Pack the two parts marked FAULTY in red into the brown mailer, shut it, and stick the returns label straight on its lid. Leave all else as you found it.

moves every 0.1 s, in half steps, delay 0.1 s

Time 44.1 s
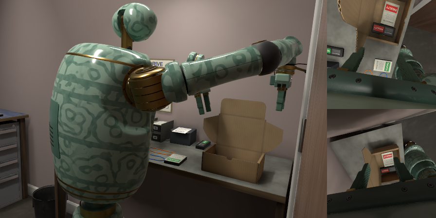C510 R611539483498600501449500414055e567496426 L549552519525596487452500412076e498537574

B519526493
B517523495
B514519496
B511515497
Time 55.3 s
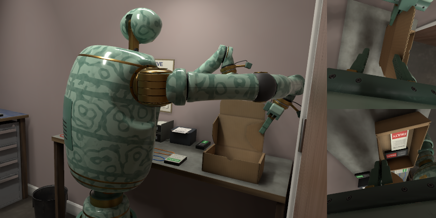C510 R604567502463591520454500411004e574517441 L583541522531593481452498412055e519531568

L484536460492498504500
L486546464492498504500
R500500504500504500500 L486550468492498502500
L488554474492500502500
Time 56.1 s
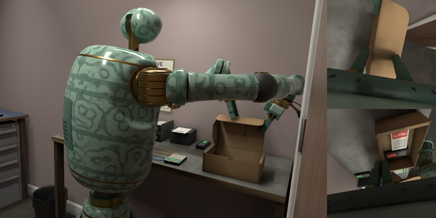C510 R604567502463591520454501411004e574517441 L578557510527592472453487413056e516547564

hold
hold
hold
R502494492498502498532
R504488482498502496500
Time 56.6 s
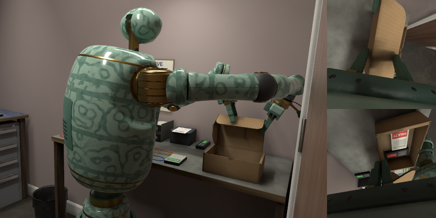C510 R604567502463591520454500411004e574517441 L578559510527592471453486413056e515548564

R514476478496500490500
R522468478492500486500
R528460482490500484500 L496504496504500498500
R528456484492500484500 L494508488508498496500
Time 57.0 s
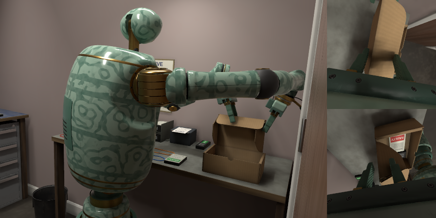C510 R607563499468593517454500411036e574513438 L578559510527592471453486413056e515548564

R524446488492500486500 L486512476514498494500
R520438490494500488500 L482516466518498490500
R518434492496500490500 L480522462522498488500
R516436494496500492500 L482526464526498488500
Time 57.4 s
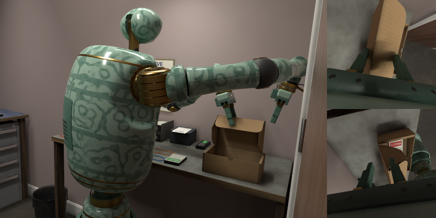C510 R612552496478597512454500411036e572505440 L576561506531593479453496412056e516548562

R512452496 L484528466528500486500
R506472498498500498500 L484532468526500486500
L486536472526500488500
L488538476526500488500e502512468
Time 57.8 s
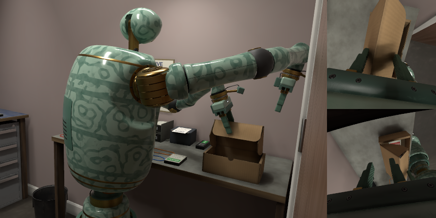C510 R615542495481598510454500411036e571499444 L572567499541591497455517413057e517548557

R500500500 L490538480526500488500e500514468
L490538484524500488500
L494536488522500488500
L496534492520500490500
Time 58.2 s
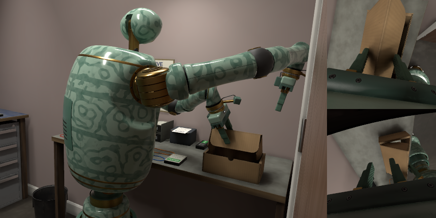C510 R615542495482598510454500411036e570499444 L570574494549586513457537418056e517550551

L496530494514500494500
L496528496508500498500
L496524496
L496520496
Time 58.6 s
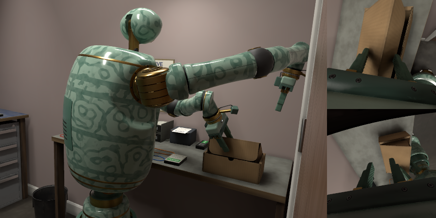C510 R615542495482598510454500411036e570499444 L569580492554581522459549423057e517552547

L496518494492498504500
L494516490484498508500
L494512488474500514500
L492510486468500518500
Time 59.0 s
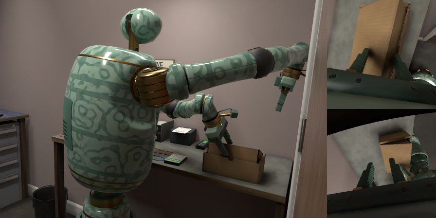C510 R615542495482598510454500411036e570499444 L568583491552583519459544420057e516553547

L492510486464500518500
L492512488466500516500
L494512492468500516500
L496510494470500516500
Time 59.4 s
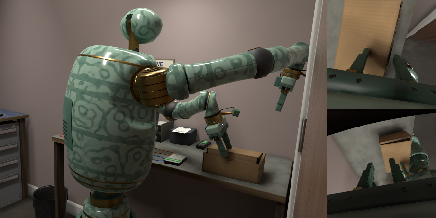C510 R615542495482598510454500411036e571499444 L567586488542591499455519413056e514557551

L498510496474500512500
L498510496480500510500
L498510498486500508500
L498508498490500506500
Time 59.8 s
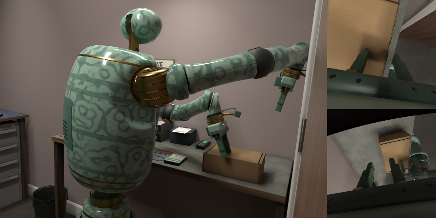C510 R615542495482598510454500411036e570499444 L566588487533593481454498411056e511561554

hold
hold
hold
hold
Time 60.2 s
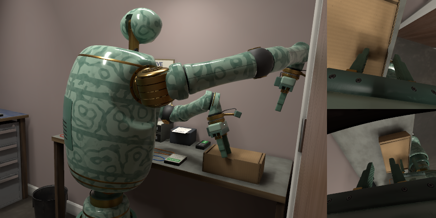C510 R615542495482598510454500411036e570499444 L566588487531592478454494411056e510562555

R496496506504510502500 L498490500e500500496
R494494512508524506500 L498468500
R490490522512544512500 L496432506
R486486532516558518500 L490408514500500498500
